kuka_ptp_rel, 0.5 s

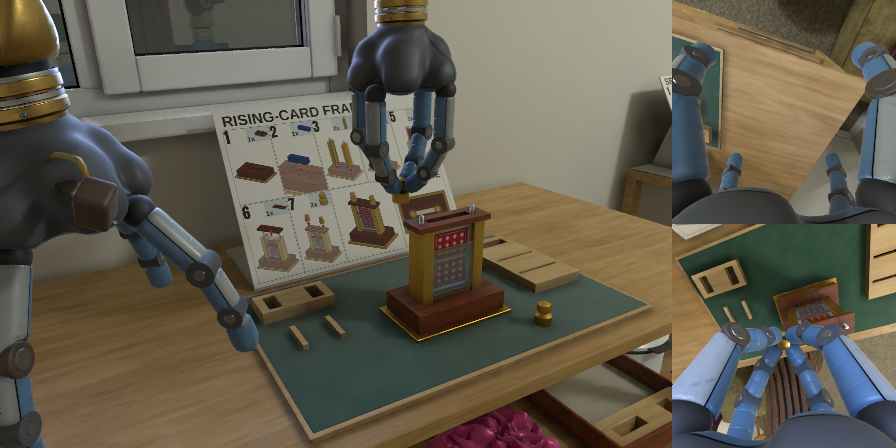R joints 44 85 -119 101 77 -63 -141, 643 -227 957, 1 0 -100, -92 -38 -1, 14, tips 0 -17 178, 16 0 179, 0 17 179, -17 0 179. L joints 62 36 -98 111 40 -98 13, 547 143 907, 1 -10 -99, -83 56 -7, 195, tips 0 110 179, 110 0 179, 0 -110 179, -110 0 179. Torso joints 521. Base. Camera 154 155 1127, 81 -47 -35, -52 -85 -5

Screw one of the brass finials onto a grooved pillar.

R: PTP_REL {A1 2.25, A2 0.88, A3 -2.23, A4 3.77, A5 -1.82, A6 1.84, A7 -9.55}
R: GRIP(0.5)
L: PTP_REL {A1 -0.05, A2 -0.01, A3 0.02, A4 -0.12, A5 -0.01, A6 0.07, A7 -0.04}
